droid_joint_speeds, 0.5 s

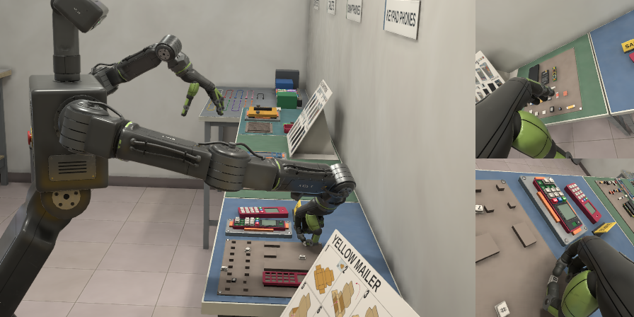R joints 76 29 -86 40 121 -79 -93, 581 -222 893, 0 -1 -100, -11 99 -1, 2, tips 18 34 106, 19 58 108, 6 44 65, -10 41 58, -22 41 53. L joints 85 71 -58 120 75 -90 45, 448 305 1144, 0 0 -100, -100 0 0, 96, tips 15 12 123, 21 -106 124, 4 -106 125, -13 -107 122, -28 -104 102. Torso joints 455. Base. Camera -83 -1639 1505, 31 92 -24, 95 -31 3

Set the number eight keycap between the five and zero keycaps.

[0.11, 0.23, -0.08, 0.62, 0.00, 0.26, 0.50, 1.00, 0.000, 0.000, 0.000, 0.000, 0.000, 0.000, 0.000, 0.000, 0.000, 0.000, 0.000, 0.000, 0.000, 0.000, 0.000, 0.00, 0.00, 0.00, 0.00, 0.00, 0.00, 0.00, 0.00, 0.000, 0.000, 0.000, 0.000, 0.000, 0.000, 0.000, 0.000, 0.000, 0.000, 0.000, 0.000, 0.000, 0.000, 0.000, 0.001, 0.000, 0.000, 0.000]
